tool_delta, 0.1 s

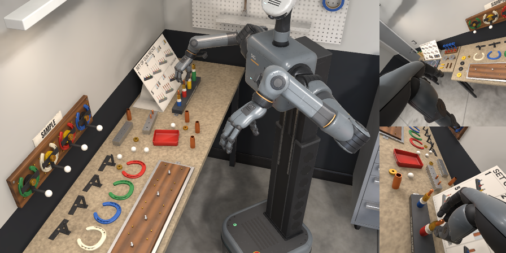R -74 1317 2064, 2 100 0, -85 1 -53, 19, tips 17 29 124, 25 65 125, 6 64 125, -13 40 67. L 131 887 1044, 0 100 0, 90 0 44, 96, tips 17 13 122, 29 -106 123, 6 -107 125, -18 -107 121. Base. Camera 2318, -2 63 78, 100 3 0

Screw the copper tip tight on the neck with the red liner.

R500502498499501448501t500500500i500500500m500500500r500500500 L500500500 B500500500
